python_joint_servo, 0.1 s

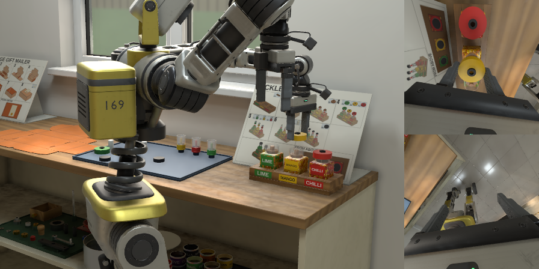R joints -18 130 48 130 -46 82 -120, 279 -197 1180, 0 0 -100, 0 -100 0, 110. L joints 93 23 -97 69 -85 86 156, 547 132 1007, -1 0 -100, -94 -35 1, 54. Torso joints 471. Base. Camera -405 -1454 1427, 37 90 -23, 93 -37 1
right.servo_j([-0.307, 2.274, 0.839, 2.274, -0.800, 1.428, -2.087])
right.gripper.move(0.110)
left.servo_j([1.626, 0.404, -1.701, 1.198, -1.479, 1.494, 2.715])
left.gripper.move(0.054)
torso.move(0.471)
base.move(0.000, 0.000, 0.000)

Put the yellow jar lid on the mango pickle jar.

left.servo_j([1.606, 0.403, -1.709, 1.201, -1.490, 1.472, 2.718])
left.gripper.move(0.048)
